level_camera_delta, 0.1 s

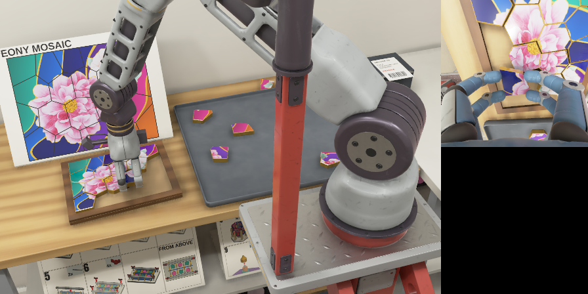R -247 858 950, 0 100 0, -21 0 98, 33, tips 19 -27 130, 18 22 131, -18 26 131, -18 -23 131. Base. Camera 903, -2 63 78, 100 4 0

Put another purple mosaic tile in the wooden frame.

R466503473500499500485t500504498i500494497m500493497r500507497
